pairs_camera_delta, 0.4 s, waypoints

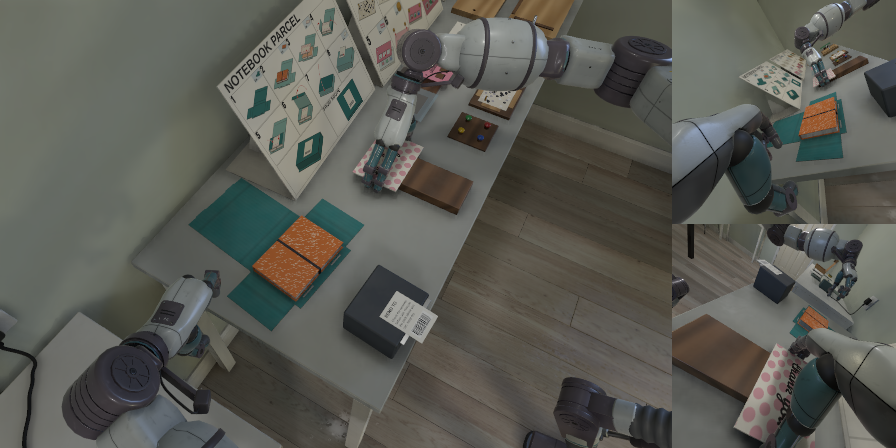R 128 -144 1066, -1 55 83, -50 72 -48, 119, tips 23 -27 144, 30 142 147, 5 140 148. L -218 157 782, 3 30 95, -15 94 -29, 40, tips 22 -17 146, 22 -99 146, 8 -54 93. Base. Camera 836, 1 -55 -84

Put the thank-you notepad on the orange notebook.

R: position x=-15 y=-5 z=-42 rotation rx=+0.1 ry=+0.2 rz=+0.2 grip=-1 thumb thumb_x=-2 thumb_y=+7 thumb_z=+2 index index_x=-1 index_y=-15 index_z=+5 middle middle_x=+0 middle_y=-6 middle_z=+1 | L: position x=+0 y=+0 z=+0 grip=+1 thumb thumb_x=+0 thumb_y=+0 thumb_z=+0 index index_x=+0 index_y=+0 index_z=+0 middle middle_x=+0 middle_y=+1 middle_z=+1 | base forward=+0 left=+0 turn_left=+0.0
